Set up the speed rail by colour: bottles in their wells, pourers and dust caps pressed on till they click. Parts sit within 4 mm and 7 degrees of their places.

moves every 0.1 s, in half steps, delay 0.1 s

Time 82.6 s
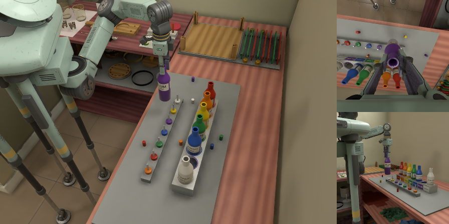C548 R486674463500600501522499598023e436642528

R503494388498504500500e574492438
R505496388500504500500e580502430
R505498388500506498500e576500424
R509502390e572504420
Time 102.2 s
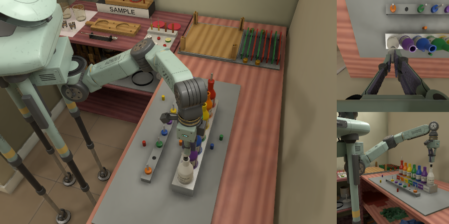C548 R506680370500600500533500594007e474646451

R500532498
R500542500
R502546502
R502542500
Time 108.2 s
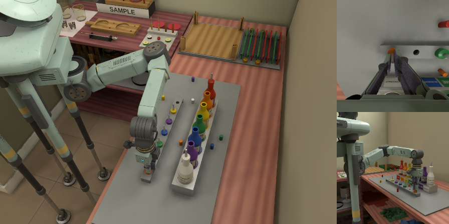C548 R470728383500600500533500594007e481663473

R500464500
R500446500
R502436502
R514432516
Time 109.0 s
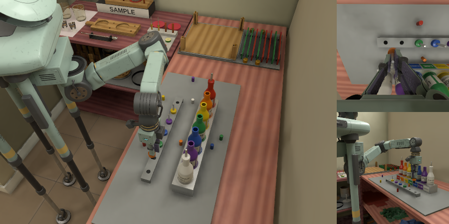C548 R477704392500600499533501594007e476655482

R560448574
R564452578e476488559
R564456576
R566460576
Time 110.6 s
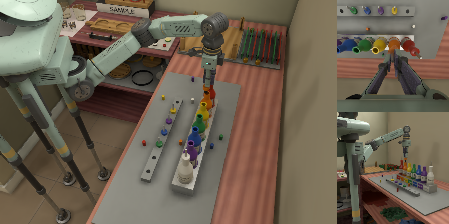C548 R532678448499600500533501594007e469654501

hold
hold
R500500500
hold
R502506500502500504500
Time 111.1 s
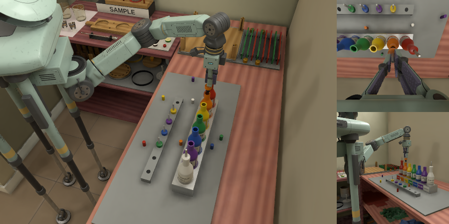C548 R533678449500600500533500594007e469654501

R502514500502500506500
R502526500
R500534500
R500542500
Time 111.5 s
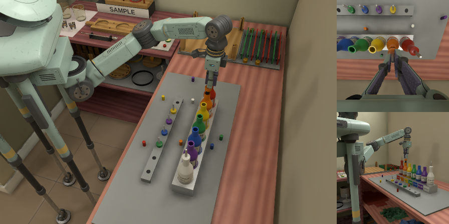C548 R533682449497600501533500594007e470656501

R500546498
R500544500
R502550500
R504546500
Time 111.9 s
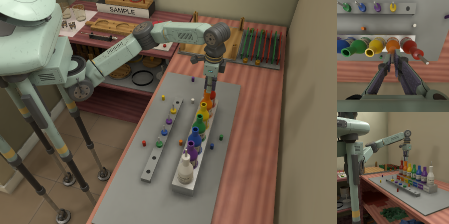C548 R533687449498600501533500594007e470658503

hold
R504532500
R504516500
R504502500
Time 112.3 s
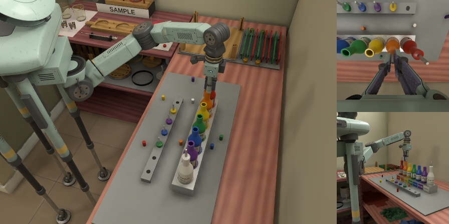C548 R533687448498600501533500594007e470658502

R502490500
R500486500
hold
hold
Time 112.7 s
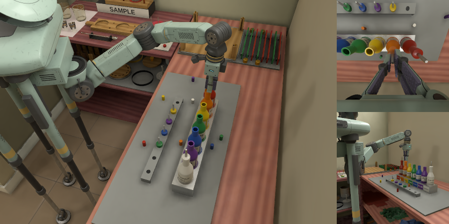C548 R533686449497600501533500594007e470657502

hold
R500504500
R500508500
R500506500
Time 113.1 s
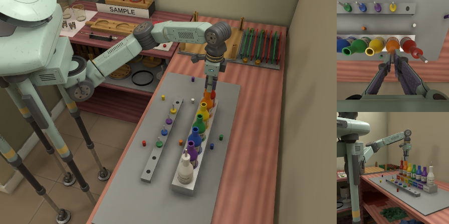C548 R533687448497600501533500594007e470658502

hold
R500496500
hold
hold
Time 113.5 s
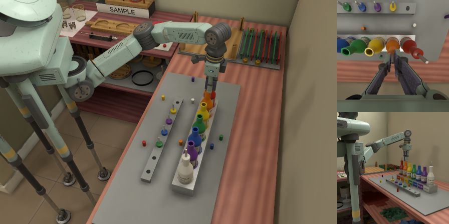C548 R533687448497600501533500594007e470658502

R498500500500500502519
hold
R500500500500500500500
hold
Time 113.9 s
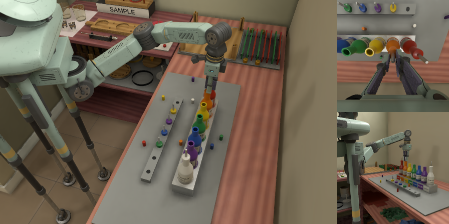C548 R533687448497600501533500594025e470658502

hold
hold
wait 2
R500486500
R496470500
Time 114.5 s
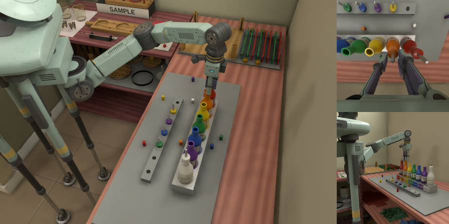C548 R533686449497600501533500594026e470657502

R480470507
R465480517
R449498528500500498500
R439518532
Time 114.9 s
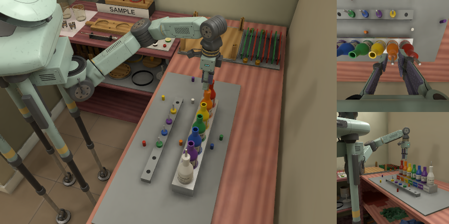C548 R526682452498600501533500594026e466655507

R433540532e456514571
R431558528498500500500e444502572
R431576524e444512570
R435586522498500500500
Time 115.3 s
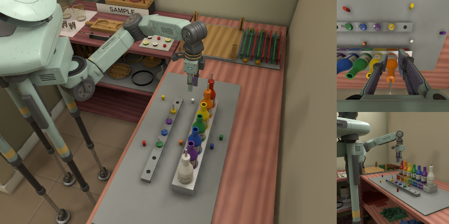C548 R511693458499600501533500594026e455658523

R442592516
R448594512500500500500
R454592509500500500500
R466584509
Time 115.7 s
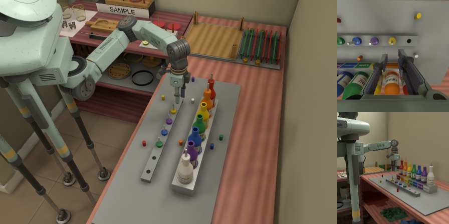C548 R500713460500600500533500594026e448668533

R480570505
R494554500
R500538500
R500528500
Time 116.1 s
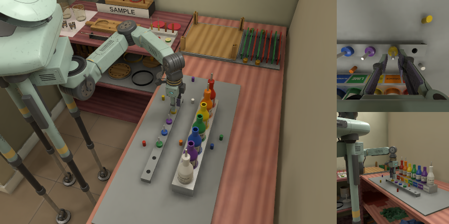C548 R497726461500600500533500594026e447674535

R500514502
R500504500
hold
hold
R500500500500500498473
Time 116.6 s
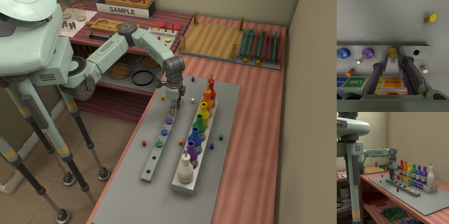C548 R497728461500600500533500594026e447675535

hold
R500500500500500500500
hold
hold
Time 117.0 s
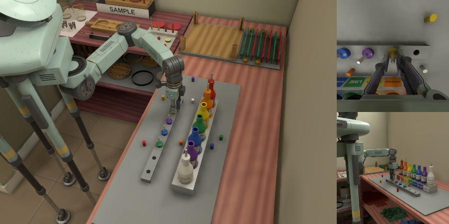C548 R497728461500600500533500594010e447675535

hold
hold
hold
hold
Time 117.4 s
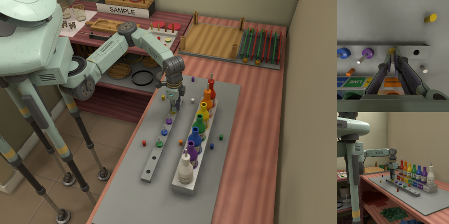C548 R497728461500600500533500594007e447675535

hold
R500482500
R500462500
R500446500
R502436498
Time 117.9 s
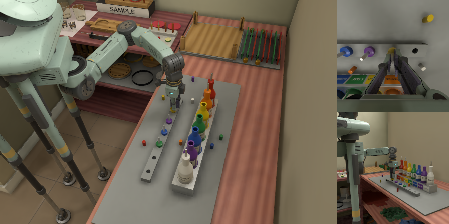C548 R497723461500600500533500594007e446672535

R514424488
R527418475
R539416463
R547414455
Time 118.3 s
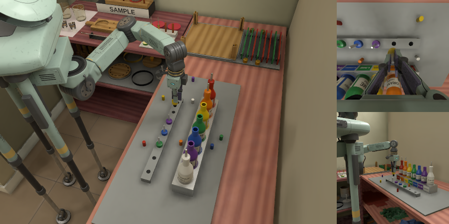C548 R501706457500600500533500594007e452663528

R552418448
R556422446
R558430444
R560438444
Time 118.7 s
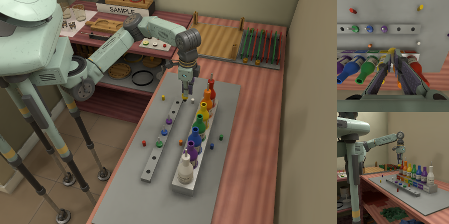C548 R513688446499600500533500594007e462654512

R556452446
R551468452
R541484461
R529496473
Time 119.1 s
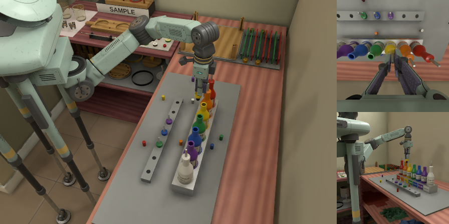C548 R525678435499600500533500594007e469650497

R516502488
R506502496
hold
hold
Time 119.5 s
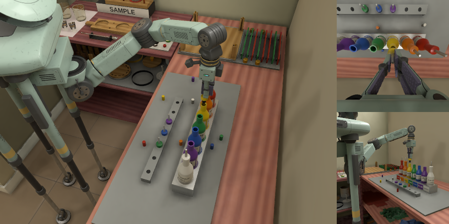C548 R528679433500600500533500594007e470650494

R500508500
R500514502
R500524502
R500534500e498508512
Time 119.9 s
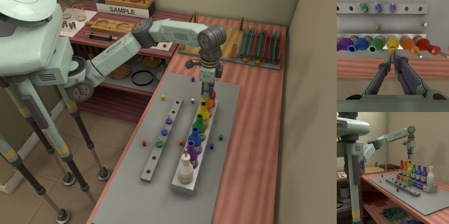C548 R528681433500600500533500594007e470651496

R500542500
R500544500
R500542500
R500544500
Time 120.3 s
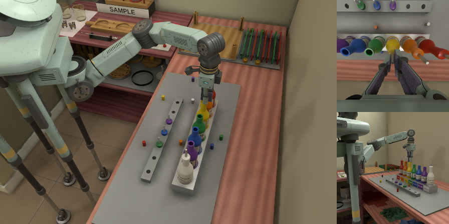C548 R527687433501600500533500594007e470653498

R502548500
R504546500
R504534500
R504518500
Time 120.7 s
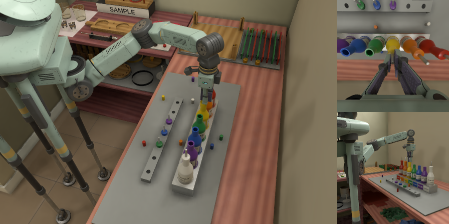C548 R527687433501600500533500594007e470653498

R502502500
R500490500
R500486500
hold
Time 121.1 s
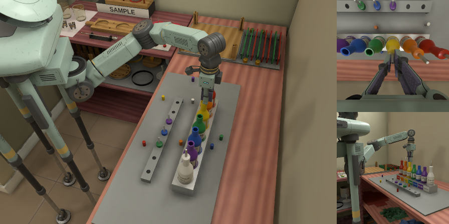C548 R528686433500600500533500594007e470653497

hold
hold
R500504500
R500508500
R500506500
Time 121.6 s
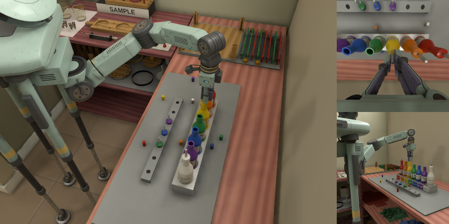C548 R528686433500600500533500594007e470653497

hold
hold
R500498500500500500519
hold
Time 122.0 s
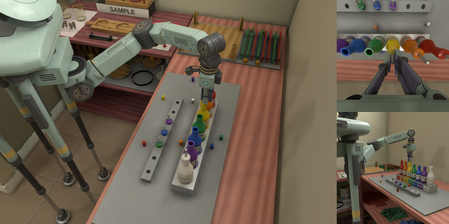C548 R528687433500600500533500594008e470653497

hold
hold
hold
hold
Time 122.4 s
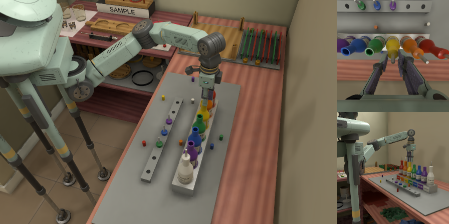C548 R528687433500600500533500594026e470653497

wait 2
R500486500
R496472502
R480470509
R464482515
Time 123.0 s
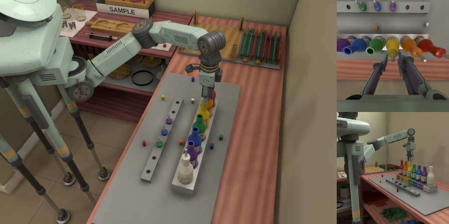C548 R527683433500600500533500594026e469651498

R449500526
R441516532
R435540532
R433558528
